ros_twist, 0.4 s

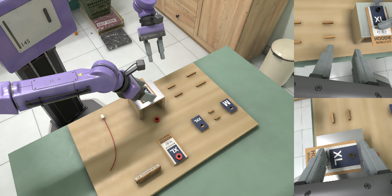R 574 94 950, 22 60 -77, 94 -34 0, 64. L 515 234 974, 53 -37 -77, -57 -82 0, 37. Camera 906 -266 1568, -40 44 -80, 78 63 -5

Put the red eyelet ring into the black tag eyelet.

right_twist: {linear: {x: 0.016, y: -0.006, z: 0.032}, angular: {x: 0.00, y: 0.00, z: 0.02}}
right_gripper: {position: 0.061}
left_twist: {linear: {x: 0.000, y: 0.000, z: 0.000}, angular: {x: 0.00, y: 0.00, z: 0.00}}
left_gripper: {position: 0.037}
